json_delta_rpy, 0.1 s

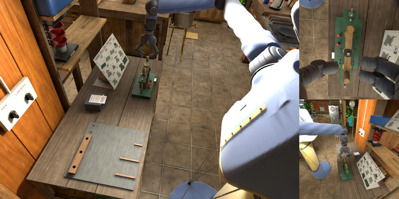R 733 -598 303, 3 3 -100, 99 16 4, 38, tips 0 -31 159, 15 29 160, -15 30 160. Base. Camera 396 560 1116, 16 -67 -73, -95 -31 7

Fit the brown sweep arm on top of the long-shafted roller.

{"arm": {"position": {"x": 0.7, "y": 0.3, "z": 6.2}}}
